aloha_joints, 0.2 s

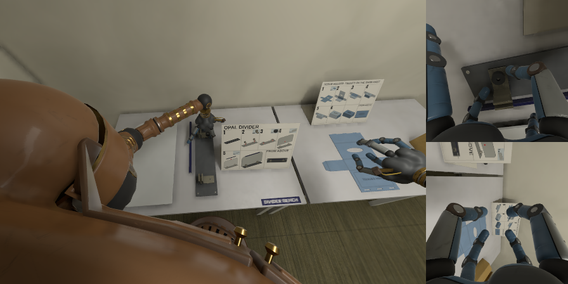R joints 98 53 -88 122 70 -56 30, 664 -400 352, 71 41 -57, 71 -41 58, 65, tips 0 -42 179, 42 0 178, 0 42 179, -42 0 179. L joints 63 47 -90 89 47 -89 90, 652 347 43, 1 0 -100, -46 -89 0, 60, tips 0 40 179, 144 0 159, 0 -39 179, -145 0 159. Torso joints 541. Base. Head 26 57. Camera 98 29 922, 48 24 -84, 44 -90 0
[1.092, 0.814, -1.578, 1.557, 0.815, -1.547, 1.571, 0.31, 0.000, 0.040, 0.179, 0.144, 0.000, 0.159, 0.000, -0.039, 0.179, -0.145, 0.000, 0.159, 1.710, 0.919, -1.543, 2.121, 1.226, -0.975, 0.529, 0.33, 0.000, -0.042, 0.179, 0.042, 0.000, 0.178, 0.000, 0.042, 0.179, -0.042, 0.000, 0.179, 0.541, 0.000, 0.000, 0.000, 0.451, 1.002]

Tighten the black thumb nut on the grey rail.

[1.092, 0.814, -1.577, 1.554, 0.819, -1.551, 1.568, 0.31, 0.000, 0.040, 0.179, 0.147, 0.000, 0.156, 0.000, -0.040, 0.179, -0.146, 0.000, 0.158, 1.707, 0.919, -1.542, 2.119, 1.225, -0.974, 0.530, 0.33, 0.000, -0.042, 0.179, 0.042, 0.000, 0.178, 0.000, 0.042, 0.179, -0.042, 0.000, 0.179, 0.541, 0.000, 0.000, 0.000, 0.450, 1.002]
